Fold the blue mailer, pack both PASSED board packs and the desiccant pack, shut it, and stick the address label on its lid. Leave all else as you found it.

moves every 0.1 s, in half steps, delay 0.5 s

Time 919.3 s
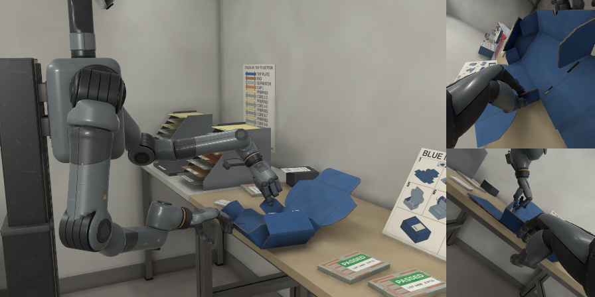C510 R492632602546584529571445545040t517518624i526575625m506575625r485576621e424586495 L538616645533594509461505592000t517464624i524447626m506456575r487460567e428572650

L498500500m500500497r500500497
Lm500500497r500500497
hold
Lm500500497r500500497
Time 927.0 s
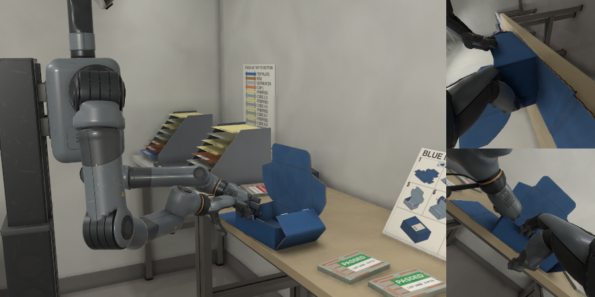C510 R504623603542586527571450549075t517503624i528591625m506599624r483591621e435587495 L527624639579548538455503589000t513465624i524452624m506455563r486457556e393586632

R533472450477456521500
R540474454483452513500
R548476458490448507500
R554478465494446504500
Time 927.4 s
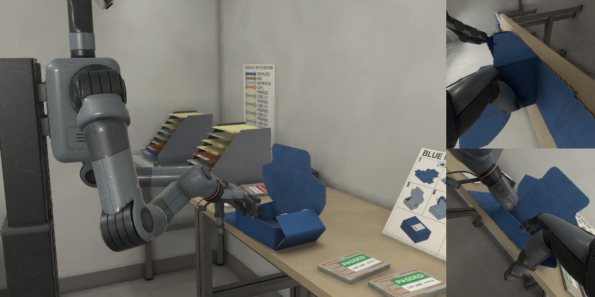C510 R505617589518597514567478571096t517488622i529605624m506610623r482606621e452579480 L528624639579548538456503590000t513465624i524452624m506455563r486457556e393586632

R555484475502448502500
R559490483510450500500
R562498495518452499500
R562506505526454499500
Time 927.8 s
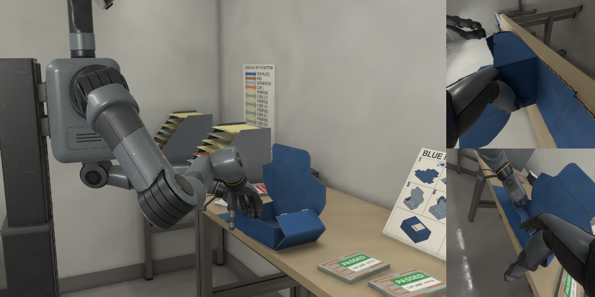C510 R511611577501600499541500591096t517487622i529606623m506607624r482607621e474562470 L528624639579548538456503590000t513465624i524452624m506455563r486457556e394586632

R561512513532458498500 Li498520490
R561520519536460496500
R561528527542466494500
R558536533544474492500
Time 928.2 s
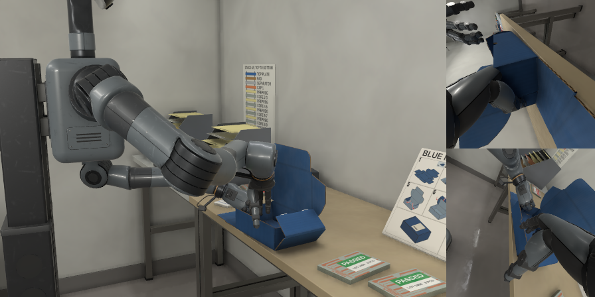C510 R522607571501600500502500600096t517487622i529606623m506607624r482607621e485546468 L527624639579548538456503590000t513465624i524452624m506455563r486457556e394586632

R550542533542484492500
R541540530538490494500
R523526519522496495500
R508512506506500498500
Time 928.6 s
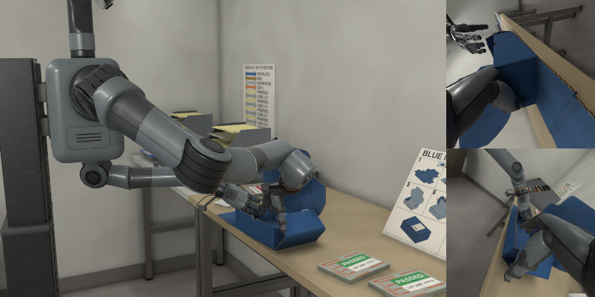C510 R536610573499597523469478593096t517487622i529606623m506607624r482607621e489550477 L527624639579548538456503590000t513465624i524452624m506455563r486457556e394586632

hold
hold
hold
hold
